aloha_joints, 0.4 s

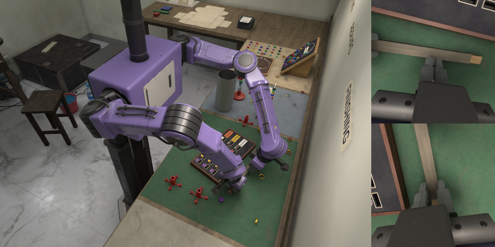R joints 113 -1 25 95 -29 -20 -31, 473 -36 17, 5 25 -97, 98 -21 0, 19. L joints 92 9 53 65 -38 -82 -123, 516 73 30, -24 6 -97, 22 98 0, 5. Torso joints 798. Base. Camera 563 -606 930, -34 62 -70, 88 47 -1
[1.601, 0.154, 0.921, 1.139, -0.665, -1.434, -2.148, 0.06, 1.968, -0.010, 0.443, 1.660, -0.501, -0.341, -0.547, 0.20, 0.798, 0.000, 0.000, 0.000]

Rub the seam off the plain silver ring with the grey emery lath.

[1.562, 0.151, 0.929, 1.041, -0.588, -1.545, -2.183, 0.00, 1.962, -0.004, 0.440, 1.658, -0.503, -0.331, -0.549, 0.00, 0.800, 0.000, 0.000, 0.000]
